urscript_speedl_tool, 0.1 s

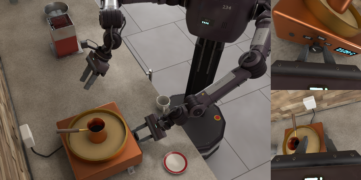R -191 888 788, -53 75 -40, -40 19 90, 46. L 17 1126 687, -83 53 -16, -40 -38 83, 39. Camera 2075, 1 76 65, 100 -1 0

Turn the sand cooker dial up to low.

speedl(in_tool([0.000, 0.000, 0.000, 0.00, 0.00, 0.00]), a=5) # right
rq_move(148) # right
speedl(in_tool([0.002, -0.003, 0.000, 0.39, -0.04, 0.52]), a=5) # left
rq_move(173) # left
